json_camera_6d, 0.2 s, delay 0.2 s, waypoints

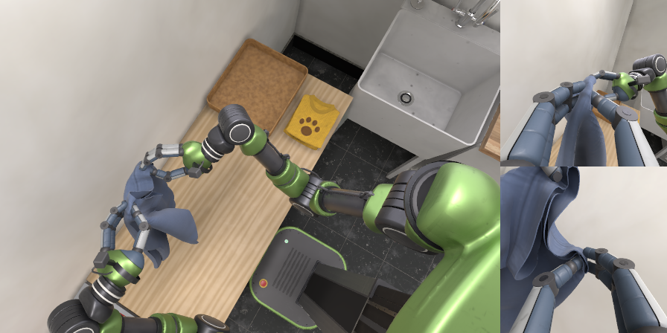R -244 1 768, -98 18 -6, -11 -82 -56, 0, tips 0 -5 146, 12 7 148, -12 6 147. L -260 93 686, -1 -92 40, 100 -1 0, 0, tips 0 8 145, 12 -6 147, -12 -6 146. Base. Camera 1373, 0 -24 -97
{"right": {"position": [-0.244, 0.001, 0.768], "rotation": [0.154, 0.541, -0.827, -0.114, -0.821, -0.559], "gripper": 0.000, "thumb": [0.000, -0.005, 0.146], "index": [0.012, 0.007, 0.148], "middle": [-0.012, 0.006, 0.147]}, "left": {"position": [-0.260, 0.093, 0.686], "rotation": [-0.008, -0.399, -0.917, 1.000, -0.012, -0.004], "gripper": 0.000, "thumb": [0.000, 0.008, 0.145], "index": [0.012, -0.006, 0.147], "middle": [-0.012, -0.006, 0.146]}, "base": [0.000, 0.000, 0.000]}

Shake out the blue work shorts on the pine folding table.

{"right": {"position": [-0.245, -0.012, 0.763], "rotation": [0.148, 0.701, -0.698, -0.067, -0.697, -0.714], "gripper": 0.000, "thumb": [0.000, 0.027, 0.124], "index": [0.012, -0.019, 0.133], "middle": [-0.012, -0.017, 0.133]}, "left": {"position": [-0.256, 0.094, 0.698], "rotation": [-0.004, -0.403, -0.915, 1.000, 0.002, -0.005], "gripper": 0.000, "thumb": [0.000, -0.022, 0.126], "index": [0.012, 0.018, 0.133], "middle": [-0.012, 0.017, 0.133]}, "base": [0.000, 0.000, 0.000]}
